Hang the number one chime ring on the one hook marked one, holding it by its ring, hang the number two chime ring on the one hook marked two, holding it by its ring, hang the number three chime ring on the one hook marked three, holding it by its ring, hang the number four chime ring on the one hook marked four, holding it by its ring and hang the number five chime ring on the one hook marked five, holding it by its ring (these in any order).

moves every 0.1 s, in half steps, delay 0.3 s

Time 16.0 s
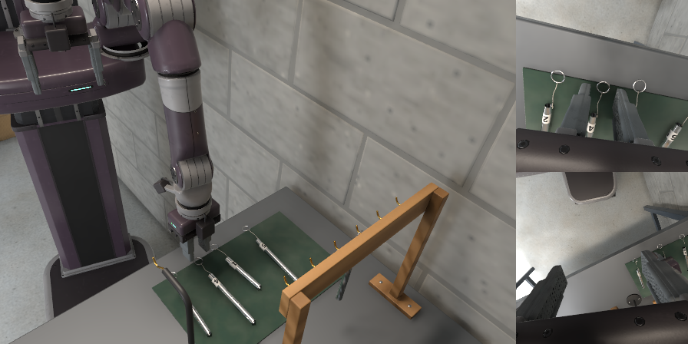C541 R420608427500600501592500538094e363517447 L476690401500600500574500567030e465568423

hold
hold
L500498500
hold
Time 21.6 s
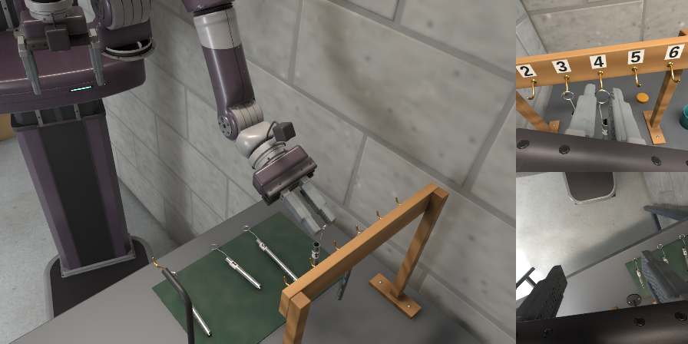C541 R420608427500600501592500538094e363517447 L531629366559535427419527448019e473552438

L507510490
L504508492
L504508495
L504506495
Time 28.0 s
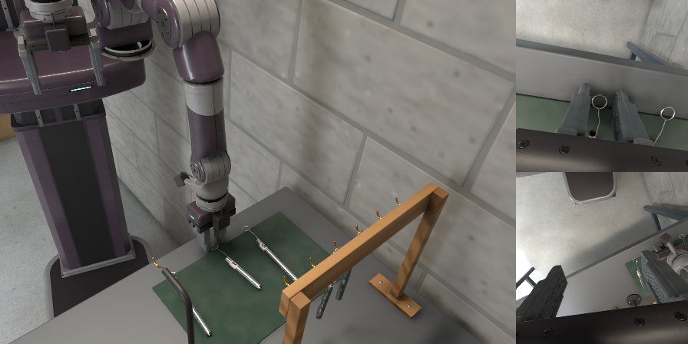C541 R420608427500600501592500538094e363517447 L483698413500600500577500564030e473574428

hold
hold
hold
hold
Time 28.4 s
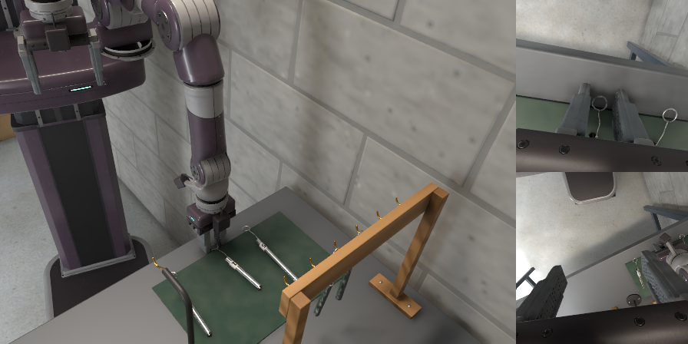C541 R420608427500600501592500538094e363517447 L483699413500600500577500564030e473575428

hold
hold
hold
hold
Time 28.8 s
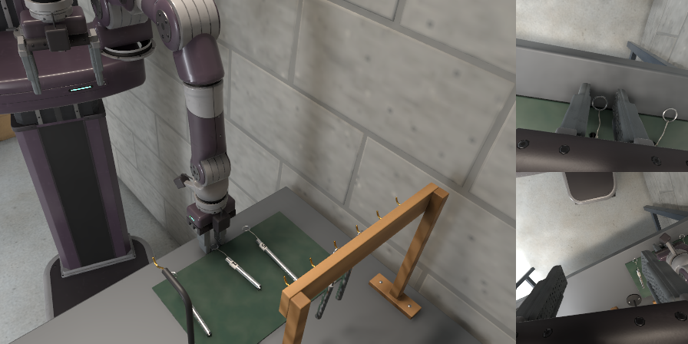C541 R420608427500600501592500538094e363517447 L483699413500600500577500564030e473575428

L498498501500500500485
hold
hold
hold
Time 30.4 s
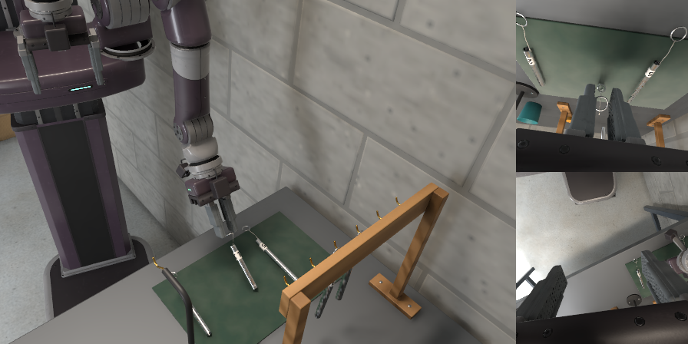C541 R420608427500600501592500538094e363517447 L494676402534582453583498556019e469561437

L567422490529558419500
L572416504534552415500
L582420514537542413500
L599424516543536411500
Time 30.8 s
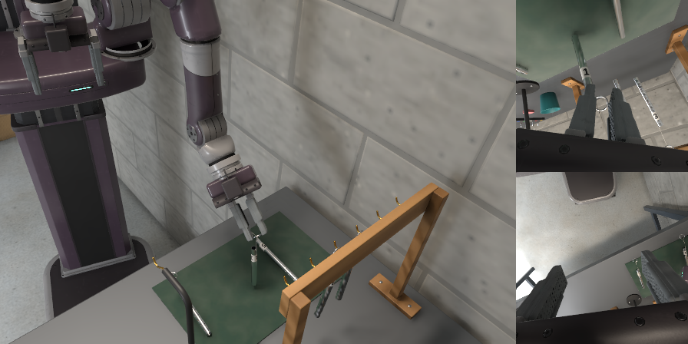C541 R420608427499600501592500538094e363516447 L509664392547565441586452516019e471560439

L606432516549530411500
L609432516552524412500
L605434514557520413500
L599438509562518412500
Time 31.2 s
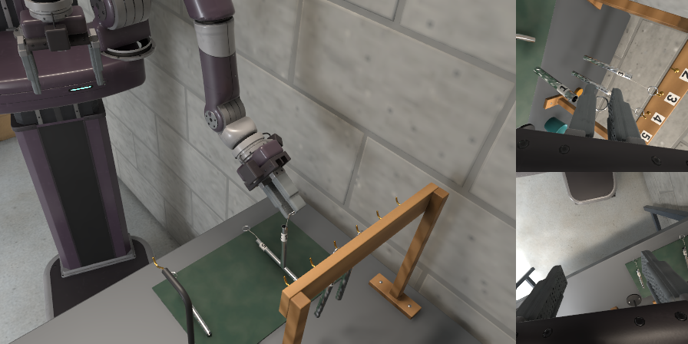C541 R420608427500600501592500538094e363516447 L527648393562547437539412472019e475556446

L586446501560516420500
L570458493556512431500
L549472489545508447500
L528486487529506466500
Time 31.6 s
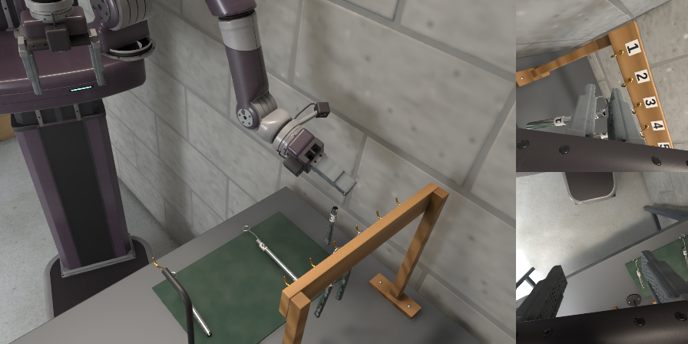C541 R420608427500600501592500538094e363516447 L550634395575527440475427436019e482558450

L513492490516504481500
hold
L497498500502500499500
hold
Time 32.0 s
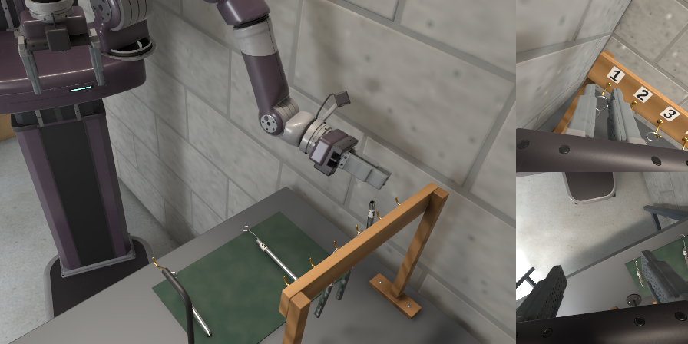C541 R420608427500600501592500538094e363516447 L562628393579515441449464422019e486562450

hold
hold
hold
hold
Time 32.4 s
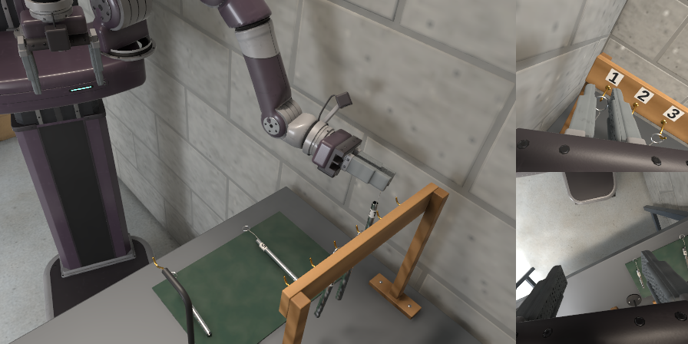C541 R420608427500600501592500538094e363516447 L563628392580514441446471421019e486563450

hold
hold
L507504490
L517510480
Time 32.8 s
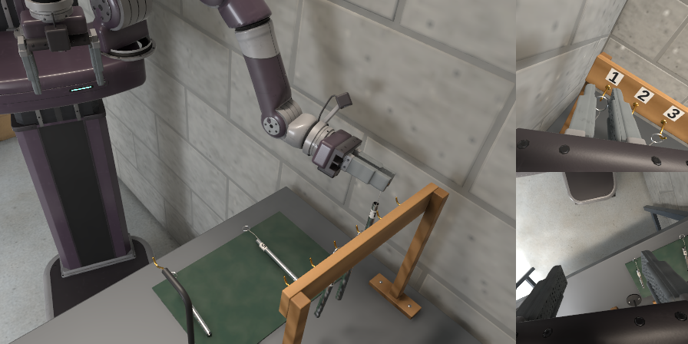C541 R420608427500600501592500538094e363516447 L563628392580514441446471421019e486563450

L517510480
L511508484
L506508491
L502506493
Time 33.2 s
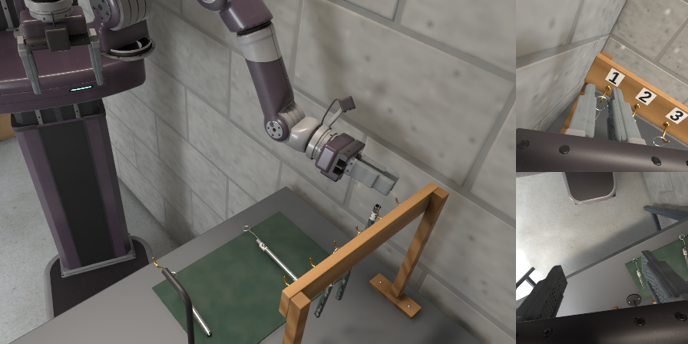C541 R420608427500600501592500538094e363516447 L565629390579514441446471421019e487566448

L501506494
L501508494
L502506496
L499506498
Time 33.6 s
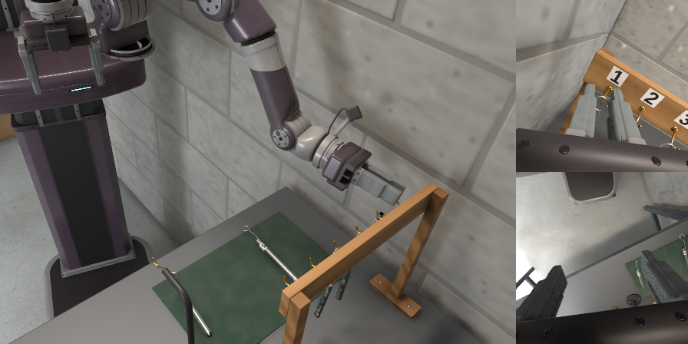C541 R420608427500600501592500538094e363516447 L568631387580514441446471421019e488569447

hold
L497498502
hold
hold
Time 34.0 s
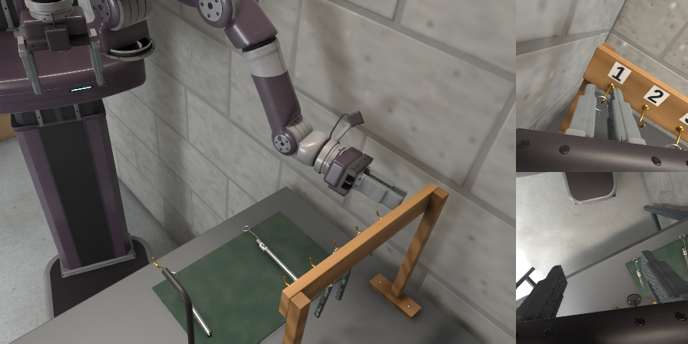C541 R420608427500600501592500538094e363516447 L568634386580514441446471421019e488572446

hold
hold
hold
hold
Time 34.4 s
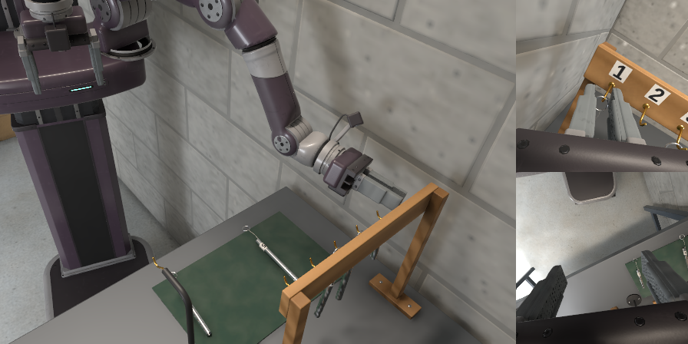C541 R420608427500600501592500538094e363516447 L568634386579514441446471421019e488572446

hold
hold
L497498500500500500511
hold
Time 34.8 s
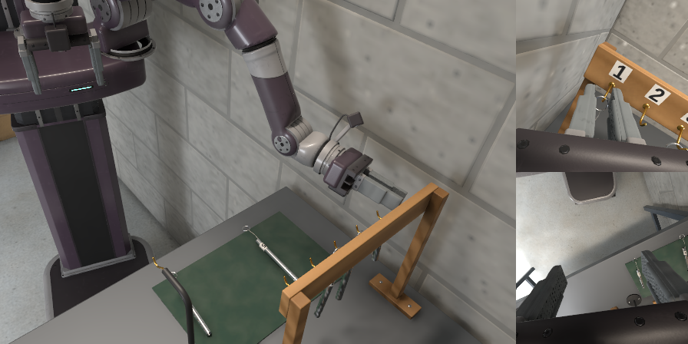C541 R420608427500600501592500538094e363516447 L568634386579514441446471421019e489572446

L497496502
L493494508
L487494512
L477498522495498506500
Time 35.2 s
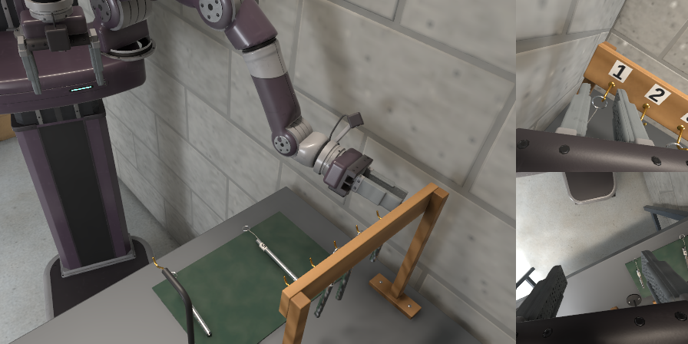C541 R420608427500600501592500538094e363516447 L568634386579514441446471421030e488572446

L467500532485494516500
L452506543469490535500
L441514548450486554500
L431528551440480570500
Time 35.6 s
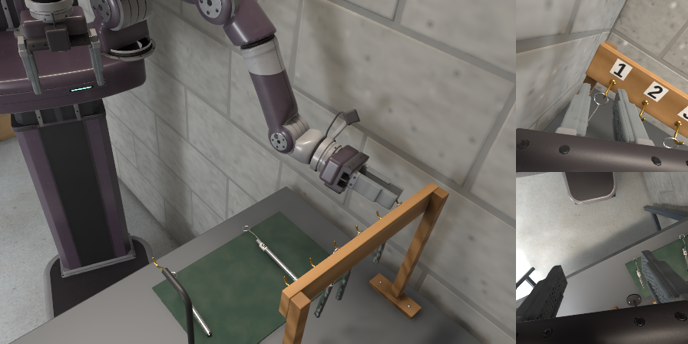C541 R420608427499600501592500538094e363516447 L566634388580515441447469421030e488570447

L426542548435472580500
L423552544433466587500
L421558541434462586500
L421562538439456585500
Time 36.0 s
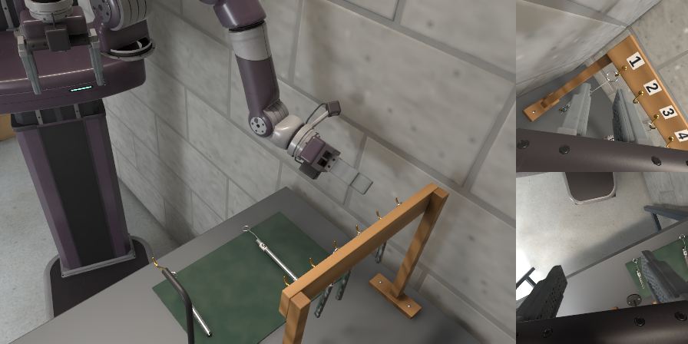C541 R420608427499600501592500538094e363516447 L555637398578526443474431433030e484562451

L421562538442452583500
L421564541446444582500
L419564542449438583500
L418564541452434580500
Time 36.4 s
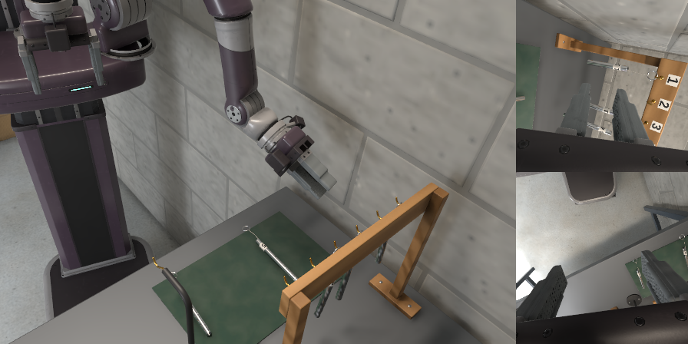C541 R420608427499600501592500538094e363516447 L539650408570547447540412475030e481557452

L418564541459432575500
L420564540476438568500
L423564540493448565500
L431566534516466562500
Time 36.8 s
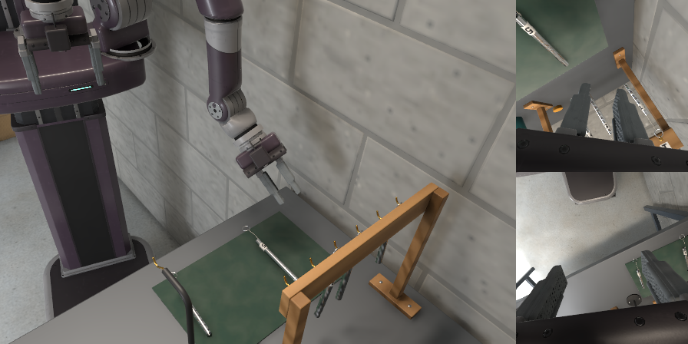C541 R420608427499600501592500538094e363517447 L522663416558567454582452531030e479557451

L441566528537484560500
L455562523544496557500
L469550515541502549500
L481536511531502535500
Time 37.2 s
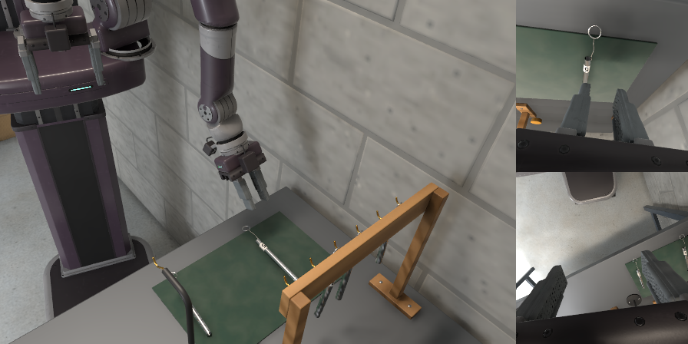C541 R420608427500600501592500538094e363516447 L507677424536588469576492565030e479559449

L489524506517500520500
L494512502506500508500
L497502502
hold
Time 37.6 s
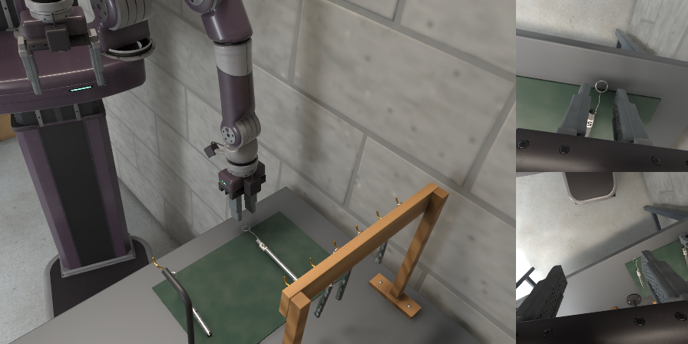C541 R420608427500600501592500538094e363516447 L500689428504600497576499565030e483565444

L498498501500500500500
hold
hold
hold
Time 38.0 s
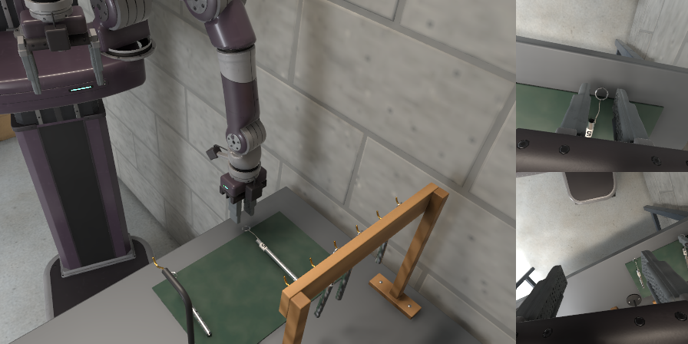C541 R420608427500600501592500538094e363516447 L500690428500600500576500565030e483567443

hold
hold
L498510501
L501522502
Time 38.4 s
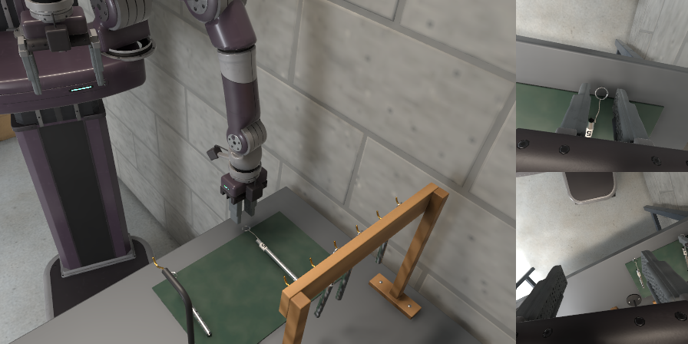C541 R420608427499600501592500538094e363516447 L500691428500600500576500565030e484568443

L501528502
L503526500
L502520499
L500514500
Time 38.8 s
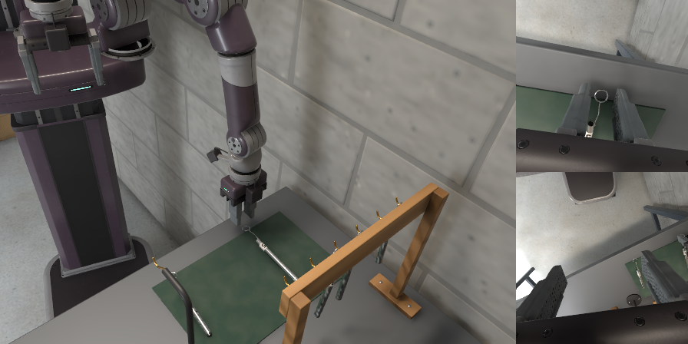C541 R420608427500600501592500538094e363517447 L500693428500600500576500565030e484570443

L499508498
L498506501
hold
hold
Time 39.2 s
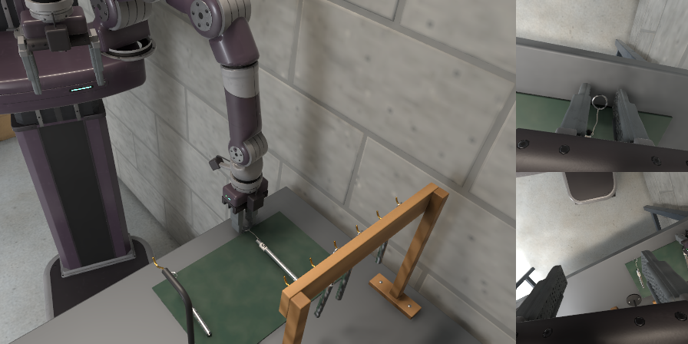C541 R420608427500600501592500538094e363516447 L501698428500600500576500565030e485575442

hold
L497498500500500500485
hold
hold
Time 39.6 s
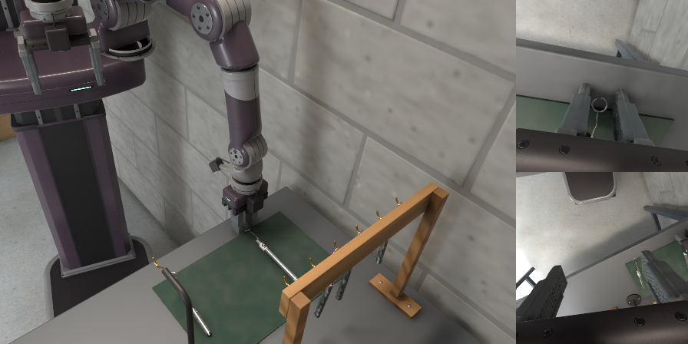C541 R420608427500600501592500538094e363516447 L501699428500600500576500565030e486576442

L498500501
L498496501
hold
L496498501500500500509
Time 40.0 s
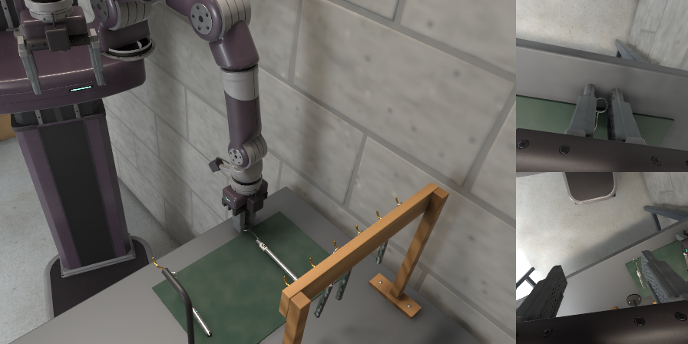C541 R420608427500600501592500538094e363516447 L501699428500600500576500565019e486576442

hold
L498498501500500500506
hold
L498500501
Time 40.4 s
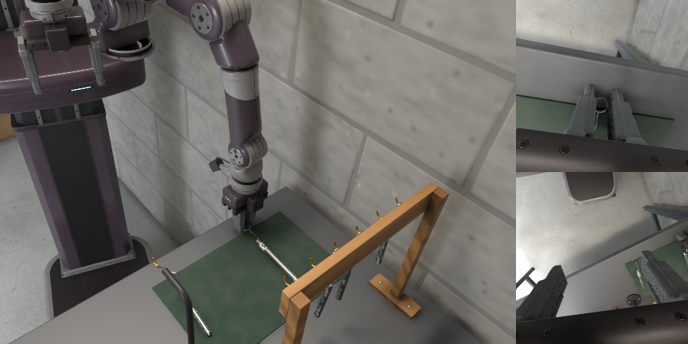C541 R420608427500600501592500538094e363516447 L501699428500600500576500565020e486576442

hold
hold
hold
L500490497498500497500
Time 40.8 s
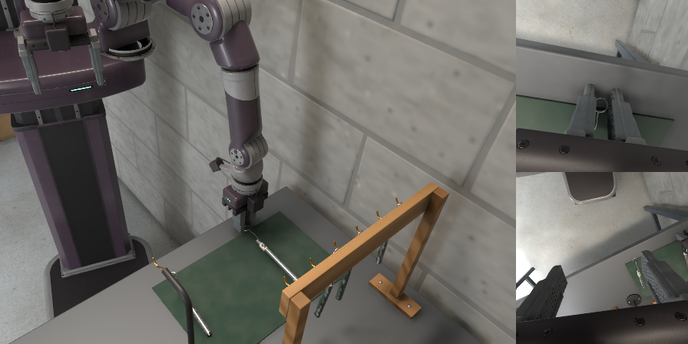C541 R420608427500600501592500538094e363516447 L501699428500600500576500565019e486576442

L504478495493500490500
L510462487481500477500
L515448479468500464500
L520428473458500454500
L527412465453496450500
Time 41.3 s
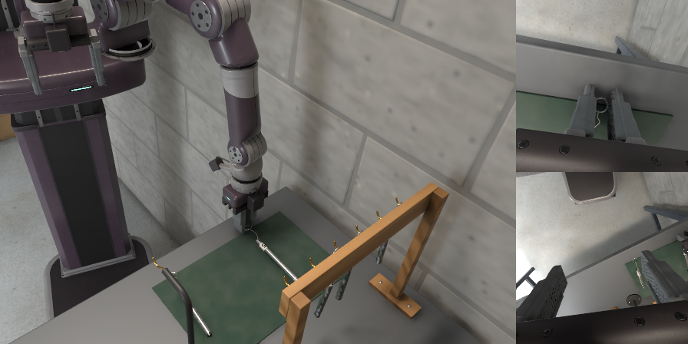C541 R420608427499600501592500538094e363517447 L502698427501600499576500565019e485574442

L534404455449482461500
L537410445446466478500
L543420431440450497500
L549432419432440516500
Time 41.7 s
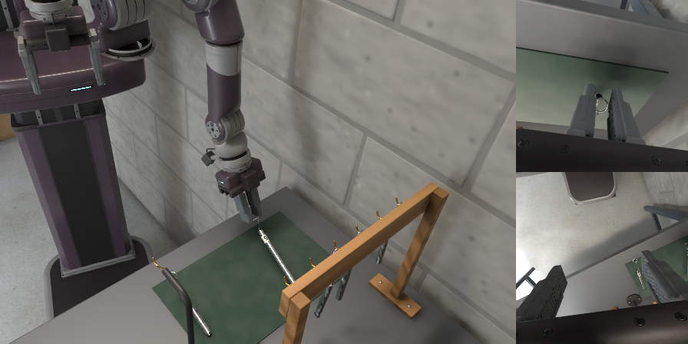C541 R420608427499600501592500538094e363516447 L506686423528592474575495566019e480563446

L557440408426436528500
L557444408421436534500
L548438417417440539500
L536430428415444543500
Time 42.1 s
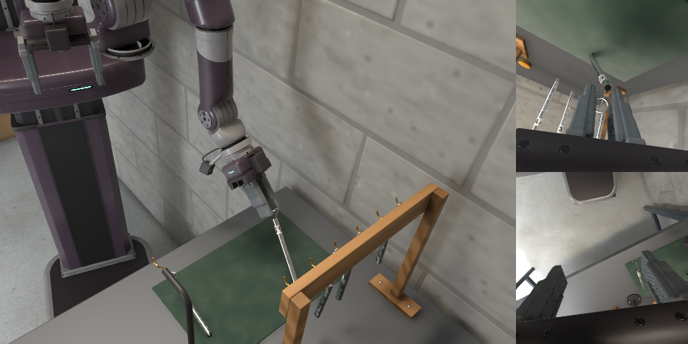C541 R420608427499600501592500538094e363517447 L516666407551571451547525585019e476558446

L516420434415452546500
L497414435413458550500
L478414429410466554500
L468422424412474555500
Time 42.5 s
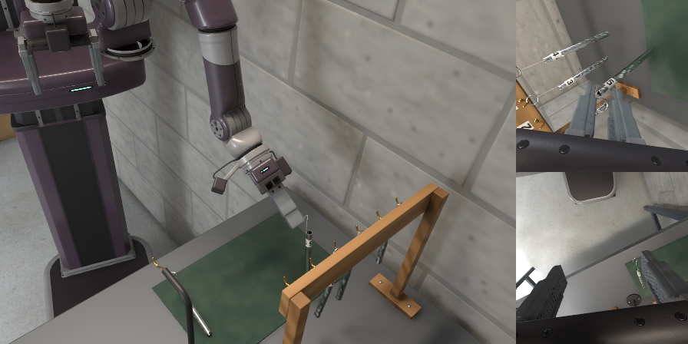C541 R420608427499600501592500538094e363516447 L526656391557556440502573569019e475559444

L471436417412480560500
L478450417415484563500
L486462431425488560500
L492470446435492553500
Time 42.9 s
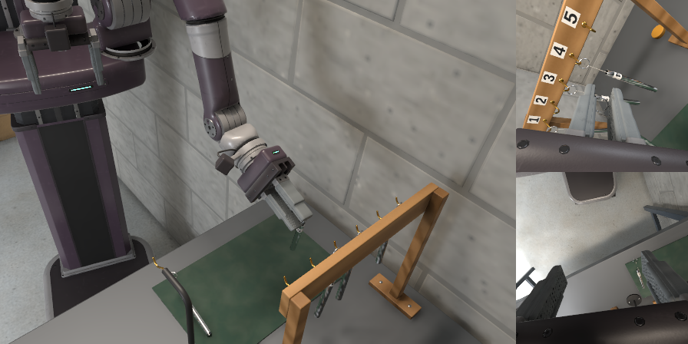C541 R420608427500600501592500538094e363516447 L523636374559533426450587500019e470556441

L499482466456496538500
L503492480473496525500
L502496493487498512500
hold
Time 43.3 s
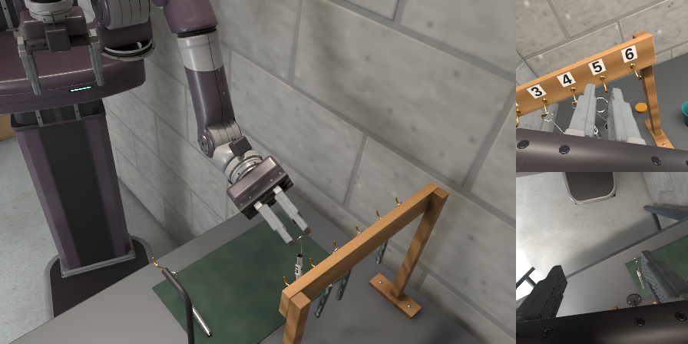C541 R420608427500600501592500538094e363516447 L520628358556516418422544455019e468560436

hold
hold
hold
hold
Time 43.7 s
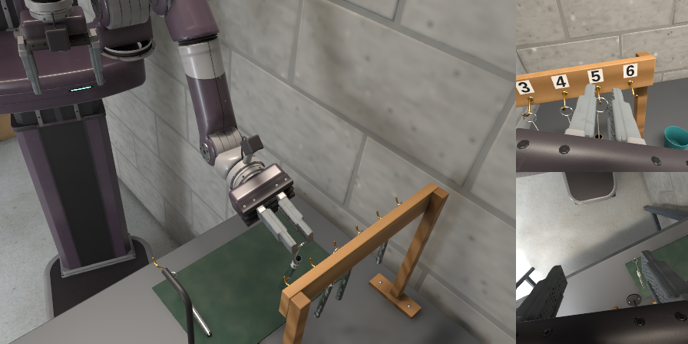C541 R420608427500600501592500538094e363516447 L521627356555512417418528450019e468563435

hold
L504504492
L511512484
L512514483
